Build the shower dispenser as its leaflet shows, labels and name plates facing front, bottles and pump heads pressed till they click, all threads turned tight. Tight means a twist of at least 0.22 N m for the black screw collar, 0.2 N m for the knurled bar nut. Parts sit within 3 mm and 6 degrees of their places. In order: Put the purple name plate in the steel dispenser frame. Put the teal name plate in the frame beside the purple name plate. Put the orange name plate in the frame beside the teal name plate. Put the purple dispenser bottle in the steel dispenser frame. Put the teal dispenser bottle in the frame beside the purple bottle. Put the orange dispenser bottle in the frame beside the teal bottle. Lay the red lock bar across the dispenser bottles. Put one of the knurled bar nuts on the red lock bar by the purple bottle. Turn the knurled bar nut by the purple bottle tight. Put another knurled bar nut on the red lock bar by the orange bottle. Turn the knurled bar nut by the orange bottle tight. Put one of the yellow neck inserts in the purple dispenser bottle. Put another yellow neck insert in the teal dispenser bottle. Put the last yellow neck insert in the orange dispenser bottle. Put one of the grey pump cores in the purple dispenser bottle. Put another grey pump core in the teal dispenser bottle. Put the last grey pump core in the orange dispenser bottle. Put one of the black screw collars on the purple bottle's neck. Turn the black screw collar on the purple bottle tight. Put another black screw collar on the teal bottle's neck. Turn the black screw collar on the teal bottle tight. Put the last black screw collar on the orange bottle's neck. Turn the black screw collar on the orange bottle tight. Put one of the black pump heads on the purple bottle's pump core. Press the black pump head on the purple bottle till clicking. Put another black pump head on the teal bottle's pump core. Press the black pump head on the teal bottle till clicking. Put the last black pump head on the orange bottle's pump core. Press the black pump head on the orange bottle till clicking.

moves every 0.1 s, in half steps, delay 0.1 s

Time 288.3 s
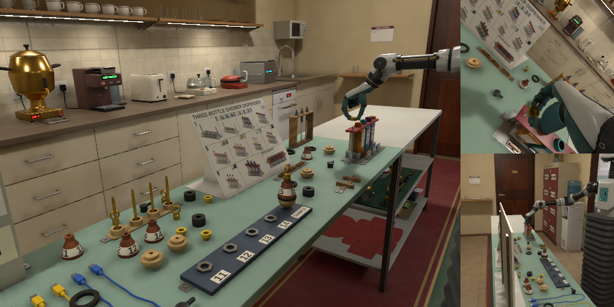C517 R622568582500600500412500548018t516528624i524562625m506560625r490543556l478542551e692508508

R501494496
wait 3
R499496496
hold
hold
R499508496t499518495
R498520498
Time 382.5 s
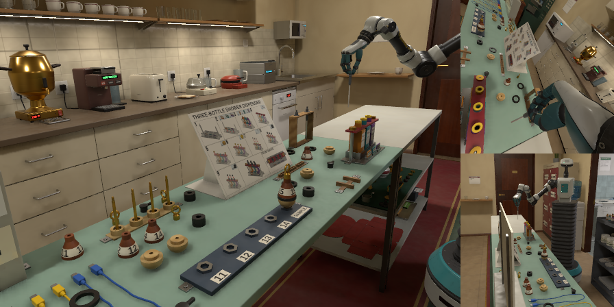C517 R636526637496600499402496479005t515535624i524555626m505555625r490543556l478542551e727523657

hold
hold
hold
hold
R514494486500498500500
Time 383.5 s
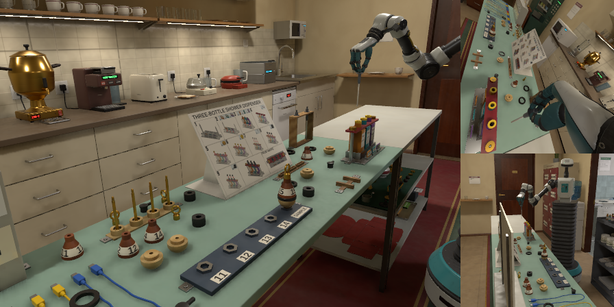C517 R645525627496600499404495472005t515535624i524555626m505555625r490543556l478542551e730527655

R545508450500486500500
R531524465500488500500
R517532483
R507526493
R502516498500498498500
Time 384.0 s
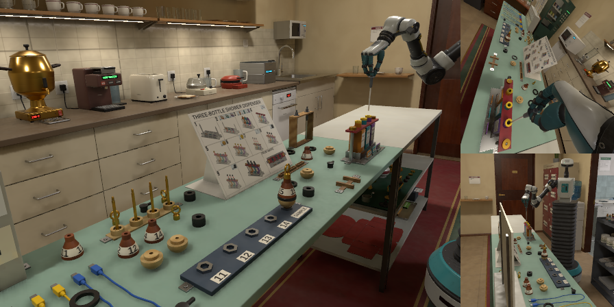C517 R652530619495600499407495464005t515535624i524555626m505555625r490543556l478542551e735532653

hold
hold
hold
hold
hold
R502496498
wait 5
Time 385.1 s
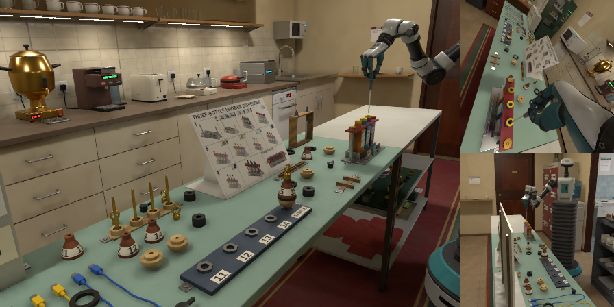C517 R652531619496600498407496463005t515535624i524555626m505555625r490543556l478542551e735532652

R501502496
R501510494
R503512493
R503512495
R502510498
R502510498
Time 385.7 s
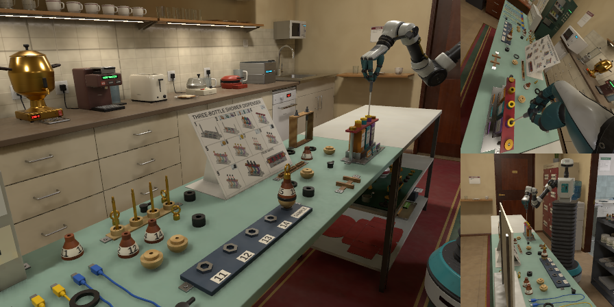C517 R652534618496600498407496463005t515535624i524555626m505555625r490543556l478542551e736534651

hold
R504500497
hold
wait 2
R502516500
R502538500t501513496i498491497
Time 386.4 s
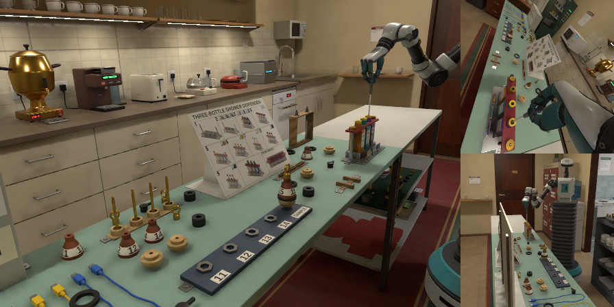C517 R652537618496600498407496463005t515535624i524555626m505555625r490543556l478542551e737535651

R502566500
R502580500500500502500
R504586499
R504578499
R502560498
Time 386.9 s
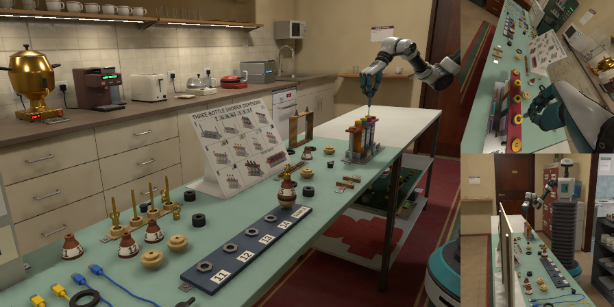C517 R652554619496600499407496463004t515535624i524554626m505555625r490543556l478542551e746541650

R502544498
R502536498
R504540499
R504542499
R502536500
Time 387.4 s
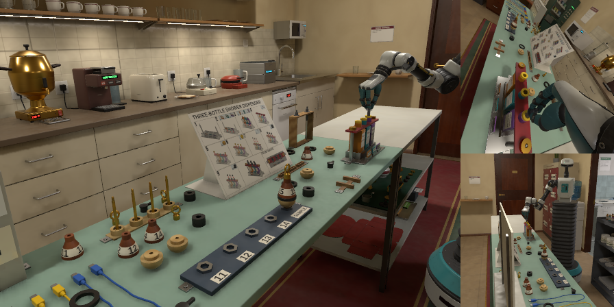C517 R652566619496600499407496463004t515535624i524554626m505555625r490543556l478542551e750543649

R502522498
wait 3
R502500500t501507498i499496498m500497499
Rt500501500i500499500m500499500
Rt500498500i500502500m500502500
Rt500496500i500504500m500504500
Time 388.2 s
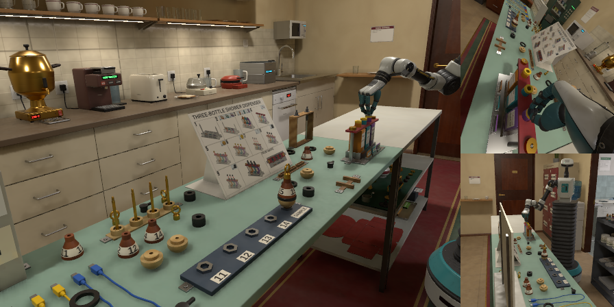C517 R652570619496600498407495463006t514534625i525555626m505556626r490543556l478542551e751544648

Rt500490500i500513500m500511500r500499502l500499501
Rt501489500i501516500m500514500r500497503l500498504
Rt501495500i499514499m501509500r500499505l500499503
Ri499504499r500499503l501499506
Ri499499500m501499500r500500502
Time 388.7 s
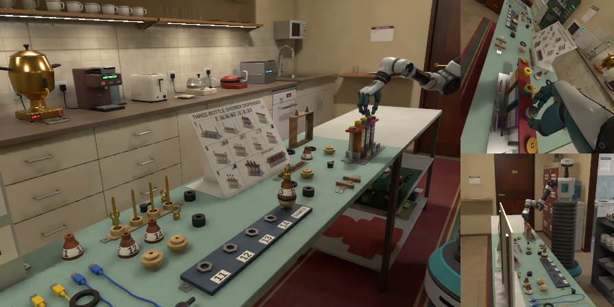C517 R652571619496600499407496463031t515524625i524571625m506570625r490541560l478540555e751544648

Ri500497500m500499500r500500502l501499504
R502486498r500500502
R502468498r500500502
R495446505r500500502
R486434514r500500502
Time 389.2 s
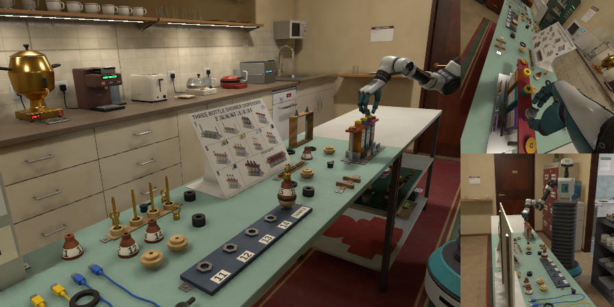C517 R652567619496600498407495463028t515525625i524569625m506569625r490541563l479539559e749543649

R467440532r500500502
R444466554
R428490570
R421500578
R423500575
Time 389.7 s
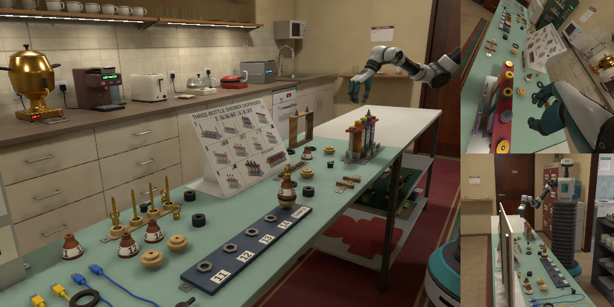C517 R640559631496600498407496463028t515525625i524568625m506569625r490541565l479539559e738533655

R425500573
R428498570
R436498565
R446498555
R458500541
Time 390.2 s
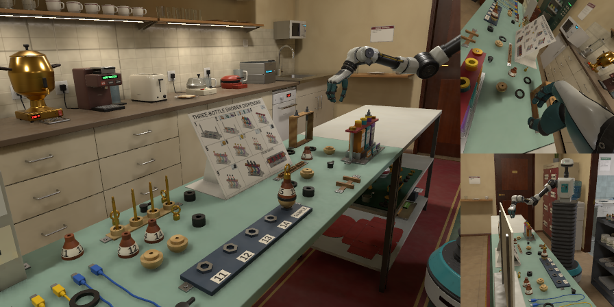C517 R621559649497600498407496463028t515525625i524568625m506569625r490541565l479539559e723520652

R472498527
R490496512
hold
hold
hold
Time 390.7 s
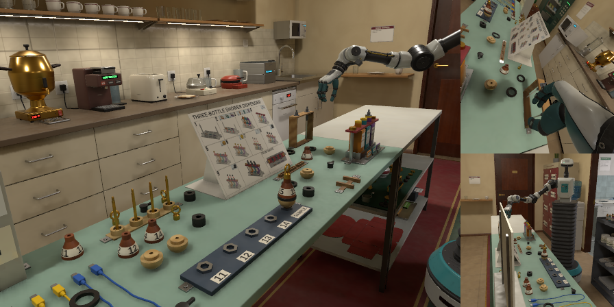C517 R616560654496600498407496463028t515525625i524568625m506569625r490541565l479539559e719516650

hold
hold
B502500500
B508498500
B518497500
B527495500
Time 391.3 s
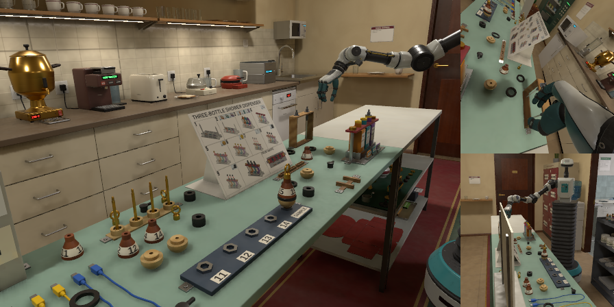C517 R615559653495600499407495463028t515525625i524568625m506569625r490541565l479539559e715516649

B535494499
R493502495 B541492499
B544492500
B544491500
B542492499
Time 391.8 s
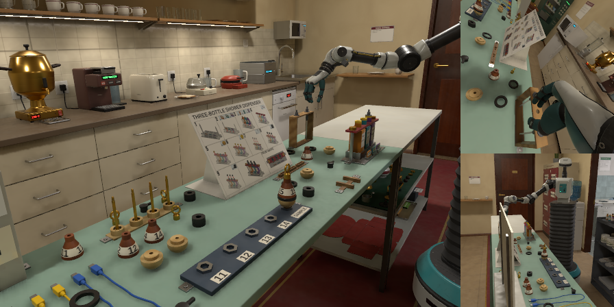C517 R594560650496600498407496463028t515525625i524568625m506569625r490541565l479539559e695516645

B538493499
B533494500
B525495500
B514497500
hold
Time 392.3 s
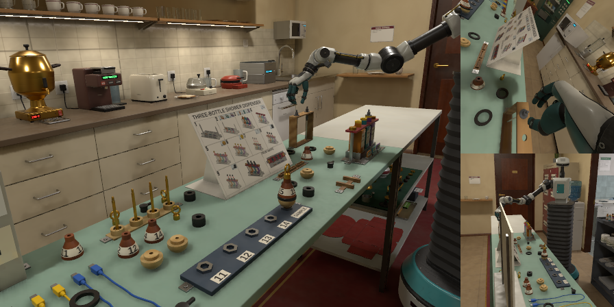C517 R577560647496600499407496463028t515525625i524568625m506569625r490541565l479539559e680516643

hold
hold
hold
hold
hold
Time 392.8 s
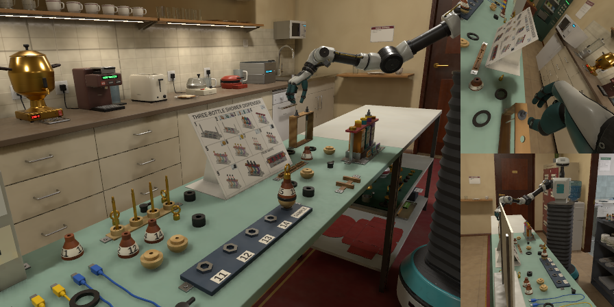C517 R578560647496600499407496463028t515525625i524568625m506569625r490541565l479539559e680516642

hold
hold
hold
hold
hold
